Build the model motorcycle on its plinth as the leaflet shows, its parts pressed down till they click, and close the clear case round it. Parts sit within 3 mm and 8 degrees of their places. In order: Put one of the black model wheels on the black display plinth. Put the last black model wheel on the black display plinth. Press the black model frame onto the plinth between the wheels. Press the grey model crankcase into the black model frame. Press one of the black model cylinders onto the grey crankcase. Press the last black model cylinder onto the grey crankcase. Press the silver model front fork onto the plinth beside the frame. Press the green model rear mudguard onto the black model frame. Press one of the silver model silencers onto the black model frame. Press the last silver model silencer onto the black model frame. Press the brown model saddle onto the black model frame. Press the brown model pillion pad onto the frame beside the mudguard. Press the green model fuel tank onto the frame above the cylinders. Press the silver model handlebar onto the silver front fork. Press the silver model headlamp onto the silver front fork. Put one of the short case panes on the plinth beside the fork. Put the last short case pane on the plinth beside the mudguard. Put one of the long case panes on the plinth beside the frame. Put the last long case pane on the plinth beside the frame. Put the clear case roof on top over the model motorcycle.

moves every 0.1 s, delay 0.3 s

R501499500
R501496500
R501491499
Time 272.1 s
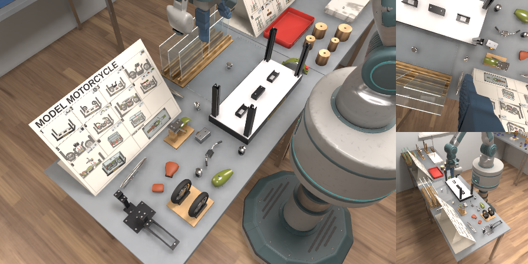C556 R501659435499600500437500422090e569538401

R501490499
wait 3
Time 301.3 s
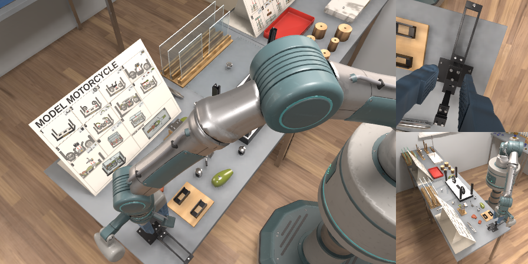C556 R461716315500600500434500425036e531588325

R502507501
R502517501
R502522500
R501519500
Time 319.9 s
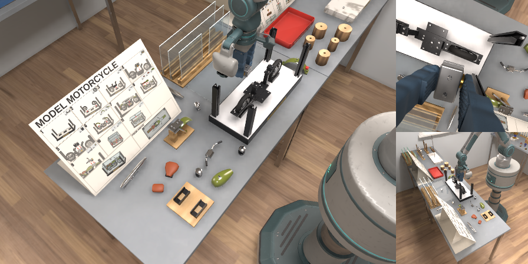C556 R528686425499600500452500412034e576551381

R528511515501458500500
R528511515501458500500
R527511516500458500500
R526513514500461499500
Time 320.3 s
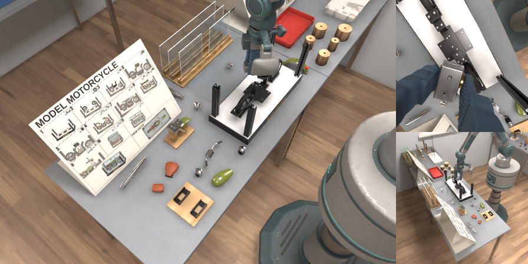C556 R540691432499600501513501401034e579552387

R522516512501465499500
R515521507501477500500
R507522502501490500500
R502515499501497500500
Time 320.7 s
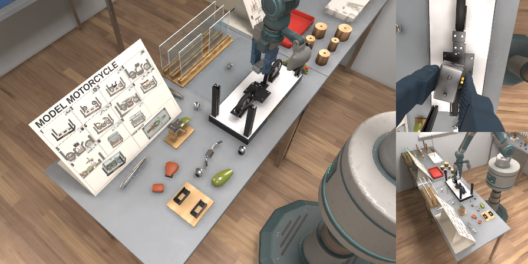C556 R551697439499600500567501426034e583554394

hold
R500498499500500500500
hold
hold
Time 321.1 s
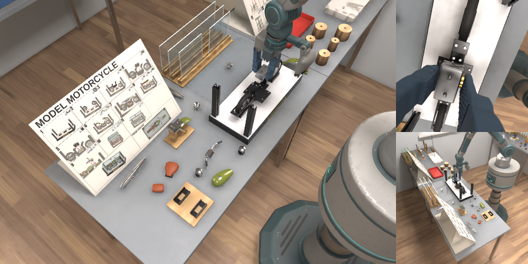C556 R554705440499600501578501437034e582559399

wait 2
R500499498
R500499497
hold
R500498499
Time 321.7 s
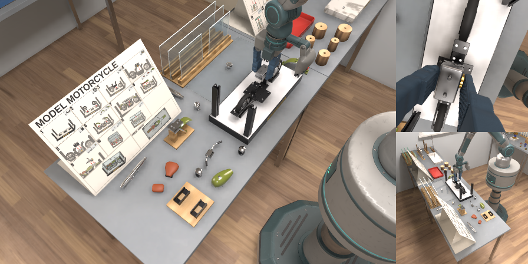C556 R554705440499600500578501437034e582559399

hold
hold
R500508497
R500518496
R501527497
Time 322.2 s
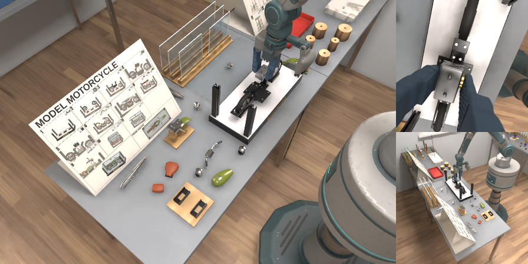C556 R554705440499600500578501437034e582559399

R501528498500499500500
R501524498
R500517499
R500511499
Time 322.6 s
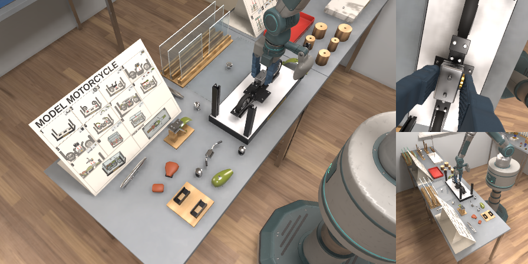C556 R554712440499600500578501437034e579564403

R500507499
R501504498
hold
hold
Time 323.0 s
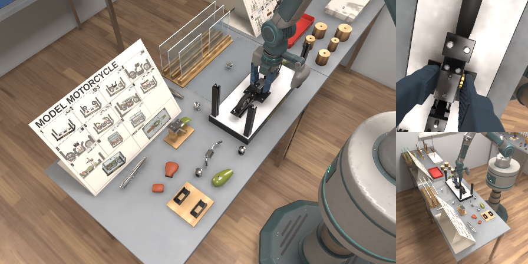C556 R554721439499600500578501437034e577570407

hold
R500503499
R500506498
R500505498
R500504498
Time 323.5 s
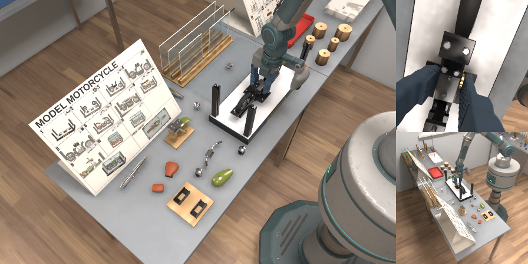C556 R554722439499600500578501437034e576571407

hold
hold
R500502498
R500500498
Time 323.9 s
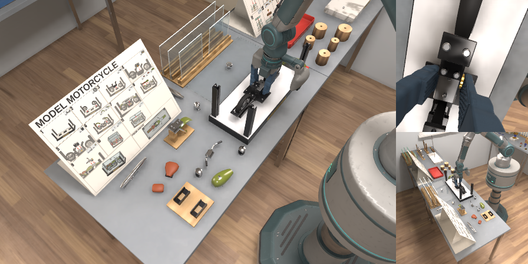C556 R554723440499600500578501437034e576572408

R500499498
R500498498
hold
R500497498
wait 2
R500498498
R500499498500500500514
R500499498500500500508
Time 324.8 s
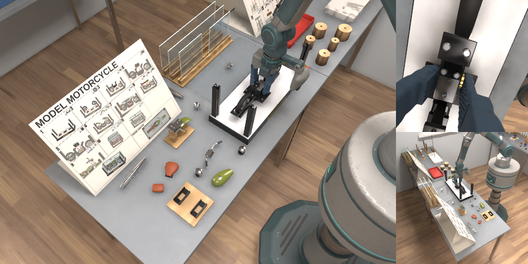C556 R554723440499600500578501437034e576572408

hold
hold
hold
R502498498
R503497497
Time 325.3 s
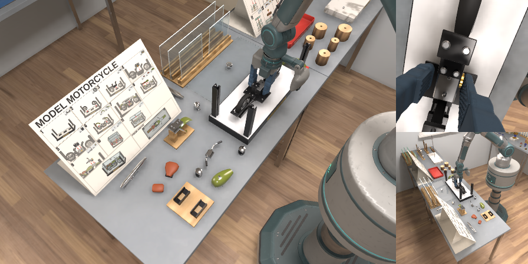C556 R554723439499600500578501437042e576572408

R503489498
R501478498
R499463496
R496453492500500498496
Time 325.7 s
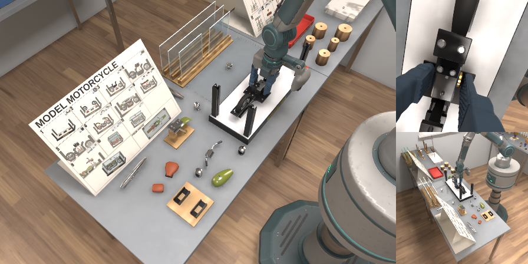C556 R555722439499600500578501437042e576571408

R491456484500500496500
R486465474499500494500
R480470463499500492500
R477470456500500490500
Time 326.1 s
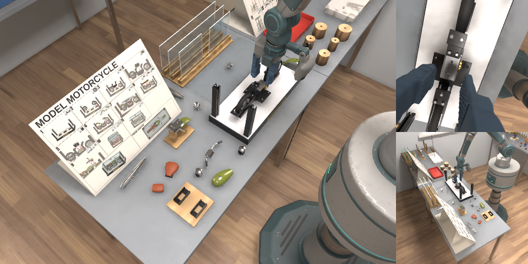C556 R554706437501600501578500437038e580561400

R478469452502500489500
R480469451504500489500
R481472448507500489500
R482479447510499489500
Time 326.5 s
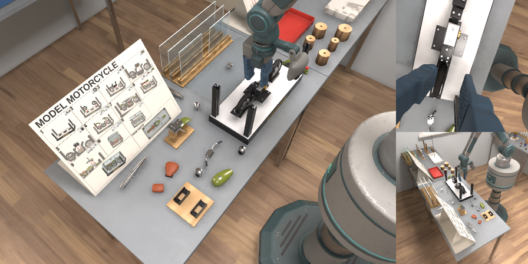C556 R545693421513599501577490437038e577552385

R484491450513498491500
R485502454514498494500
R486510459514498497500
R488517464514497499500
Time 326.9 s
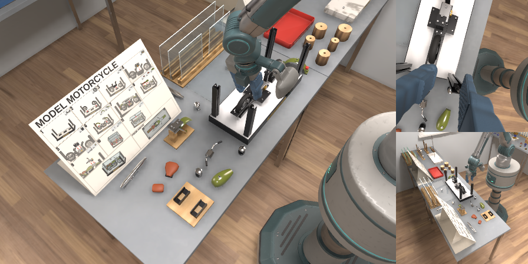C556 R537683399528595514576487436038e571547367

R492530474511498500500
R496542483507499500500
R499549493
R500550497500499501500
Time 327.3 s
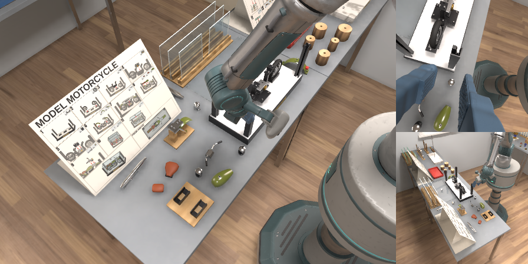C556 R530689382532588535578497437038e561551352

R501549499
R502548499
R502540499
R501530500
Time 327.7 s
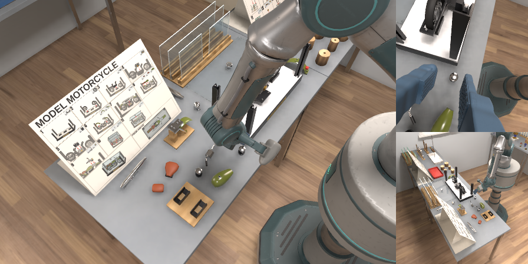C556 R529710379532586539578500437038e546565349

R502515500
hold
hold
hold
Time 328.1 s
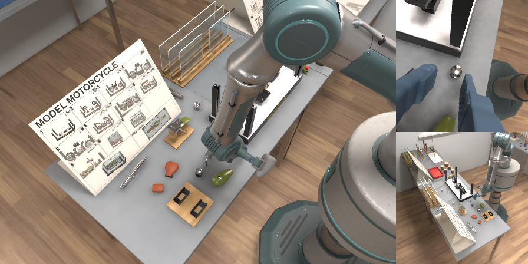C556 R529726379532586539578500438038e536579350

hold
hold
R501499501
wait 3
R506507504
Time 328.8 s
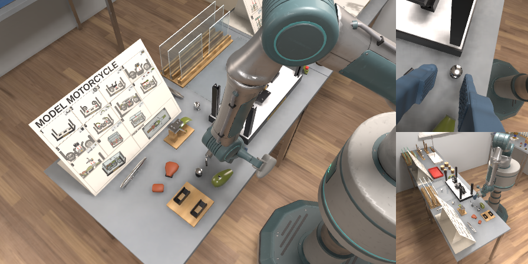C556 R529727379531587539578500438038e535580350

R510514507
R511518509
R508517508
R504512507
R500505505
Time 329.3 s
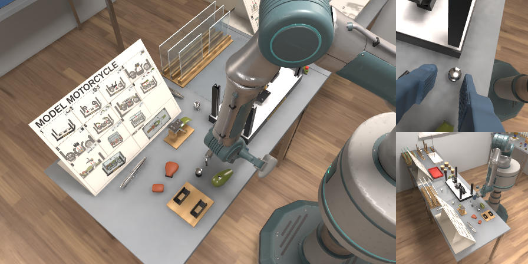C556 R531730381531587539578500438038e534582352

hold
hold
R501499500500500500473
hold
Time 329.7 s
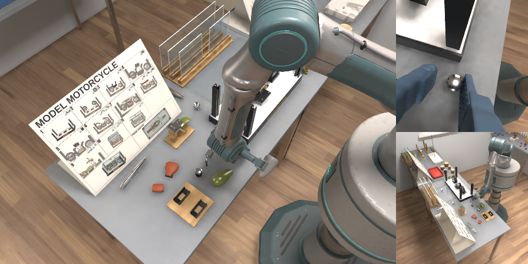C556 R532736384531587539578500438038e532587355

hold
hold
hold
hold
hold
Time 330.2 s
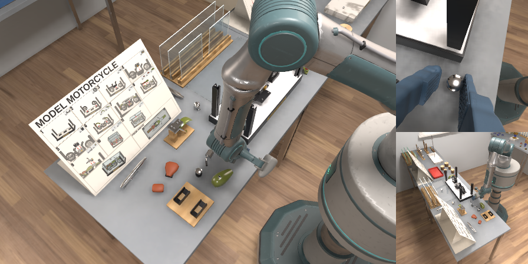C556 R532736384531587539578500438021e532587355

hold
R502485500
R501469500
R501453500
R502444501
R501438501
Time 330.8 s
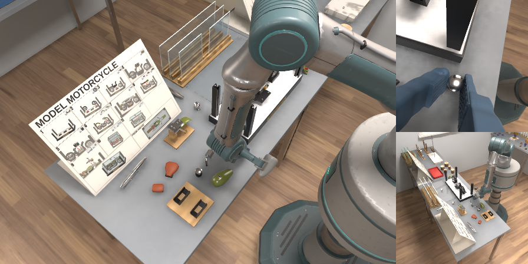C556 R532734384531587539578500438021e533585355

R501437501
R501437504
R501440510
R502453518
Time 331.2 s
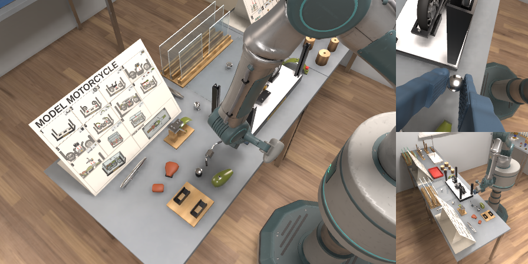C556 R532711384530587539578500438021e545566353

R502469525500501500500
R503483536
R506492545500500500500
R511501550
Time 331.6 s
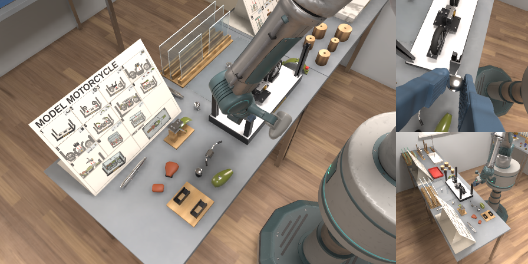C556 R533687388531587539578500438021e561550352

R515509552500500501500
R519516553
R523520554
R527521552
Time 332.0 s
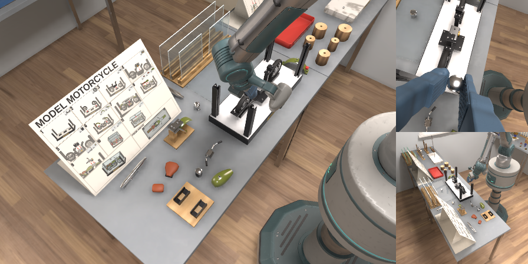C556 R535683406531587537578499437021e566549362

R530521549502500500500
R529518542
R525516534
R516516521
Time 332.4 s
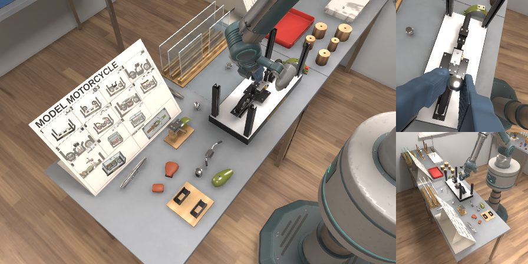C556 R544691429531588537578499437021e566555377

R508517509501500499500
R503511501
R501504499
hold
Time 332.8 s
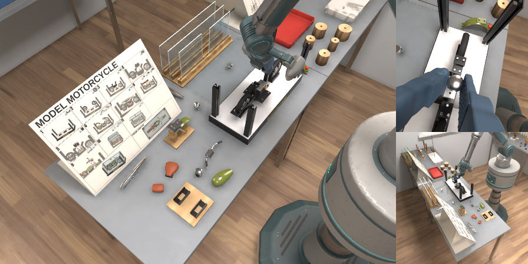C556 R554699444531587538577500437021e568560388

hold
hold
hold
hold
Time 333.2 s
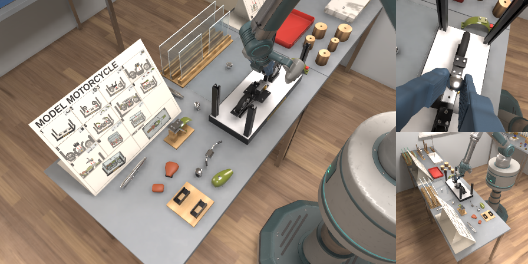C556 R555702444532587538577500437021e567562390

R500499498
hold
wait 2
R502510500
R502520500501500501500
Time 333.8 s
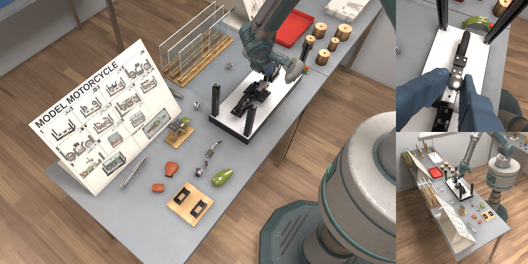C556 R555702444532587538577500437021e567562390

R501523500
R501519499
R501514499
R501510499
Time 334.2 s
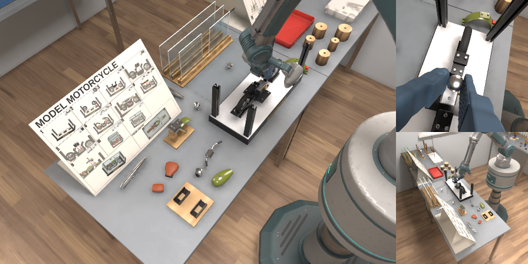C556 R555708444531587539577501437021e565566392

R501508499
R501507499
R501505499
hold
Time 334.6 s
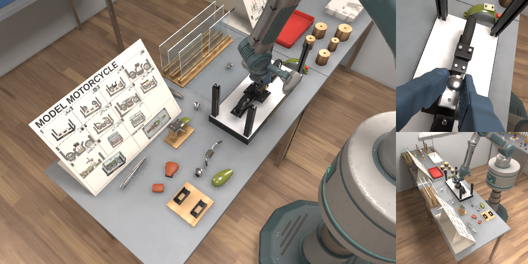C556 R555715444531587539577501437021e562571395

hold
R501502499
R501500499
R501499499
hold
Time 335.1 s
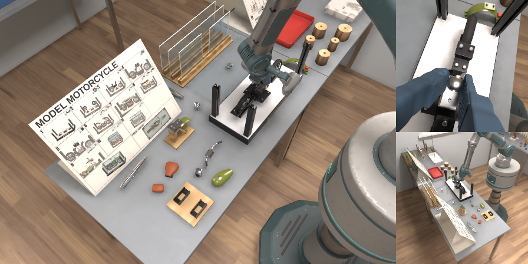C556 R555715444531586540577501437021e561572395

R501498499
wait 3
R501499499500500500514
R501499499500500500509
hold
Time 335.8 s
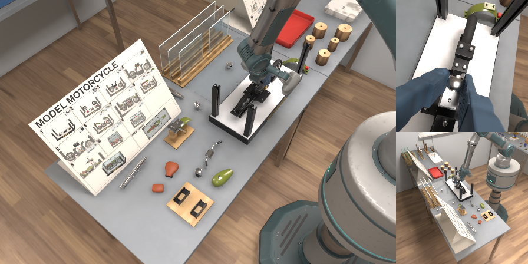C556 R555715444531587539578501437021e561571395

hold
R501499499
R502499498
R504498497
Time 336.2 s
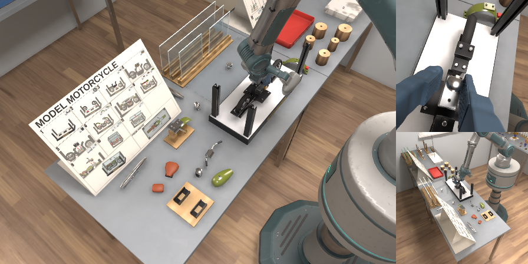C556 R555715444531586539578501437030e561571395

R503490497
R501479498
R498469496
R494464493499500501508
R485469485497500502500
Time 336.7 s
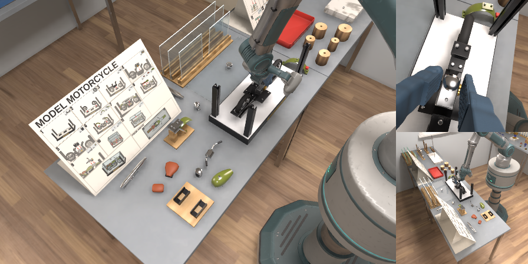C556 R556714444531587539578501437030e562570394

R477476476496500503500
R468478467494500504500
R463475461493500505500
R461474457493500506500
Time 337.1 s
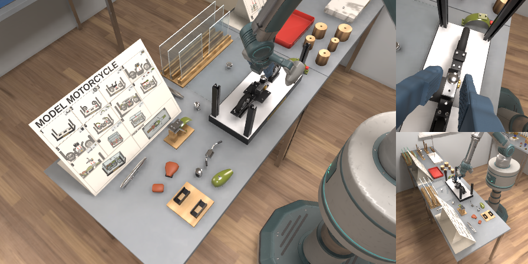C556 R553700440530588538578501437030e567560387

R462477455492500506500
R462485454492500506500
R462494452492500506500
R463506451492500506500
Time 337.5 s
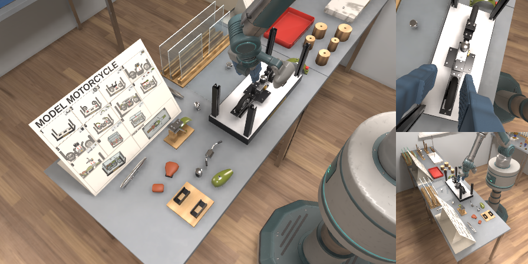C556 R538690425523593530578501437038e568553375

R466517452492500506500
R469527454492500506500
R472532455493500505500
R474535455493499505500
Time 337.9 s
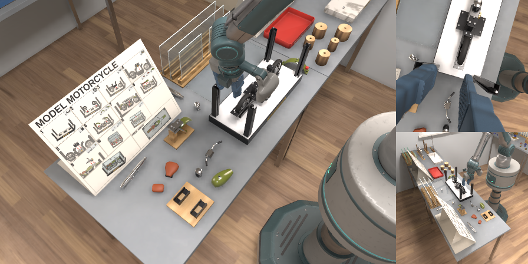C556 R521688404515597520578501437038e565551366

R475535454493500506500
R476532453494500506500
R477530454494500505500
R482534463494500505500
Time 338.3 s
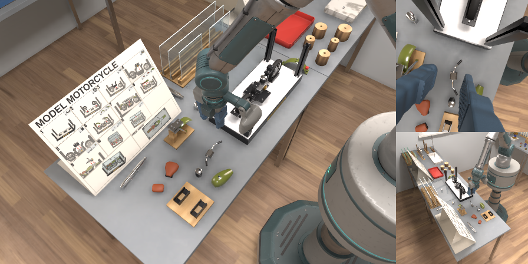C556 R508700385509599510578500438038e554559361

R488539474496500504500
R495536486
R499528494
R501515499499500501500
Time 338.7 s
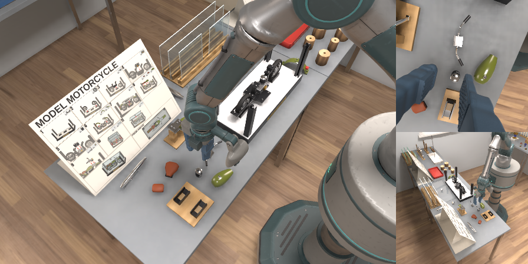C556 R498714366502600503578500438038e544568355

hold
hold
R502499500
hold
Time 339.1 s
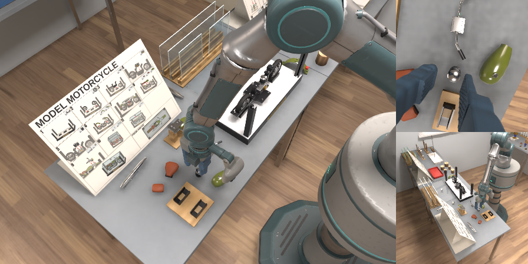C556 R496727362500600501578500438038e537577355

hold
R502499501
hold
hold
hold
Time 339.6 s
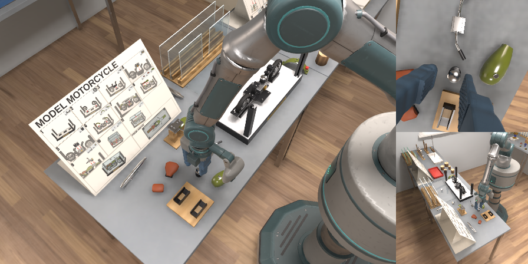C556 R496727363500600501578500438038e537577355

R502508500
R502517500
R502521500
R501519500
R500513501
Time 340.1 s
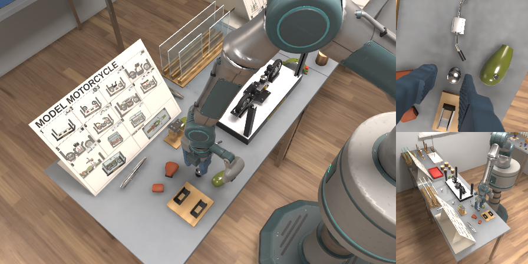C556 R497728363500600501578500438038e537578355

R499506502
R499500502
hold
hold
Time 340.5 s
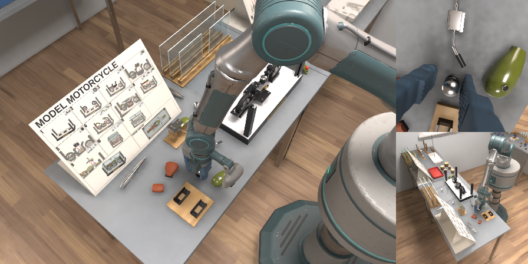C556 R497737363500600501578500438038e533585356

R501499500499500500473
hold
hold
hold
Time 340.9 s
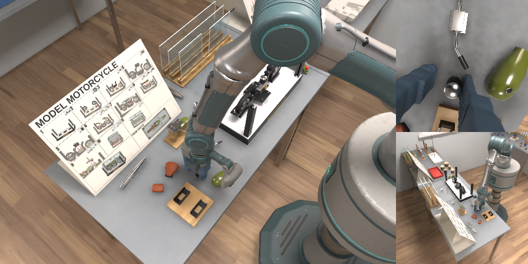C556 R496737363500600501578500438038e533586356

hold
hold
hold
hold
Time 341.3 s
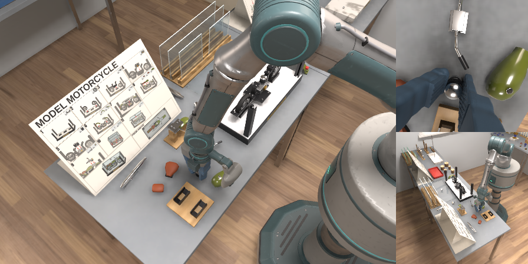C556 R496737363500600500578500438021e533586356

R501485500
R501469501
R504453506
R510446512
R517451521
R523461530
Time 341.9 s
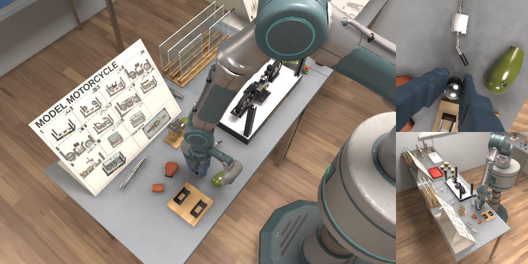C556 R496731363500600500578500438021e535581356

R528466538
R530464542
R531461541
R531460540
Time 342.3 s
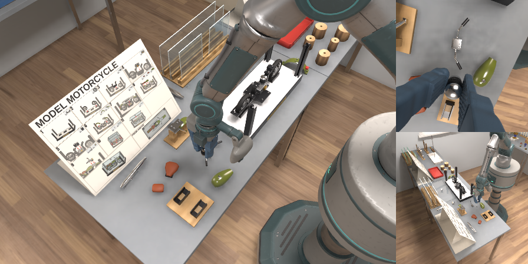C556 R502712372500600500578500438021e548565360

R532463542
R533468545
R535478548501501499500
R537488550
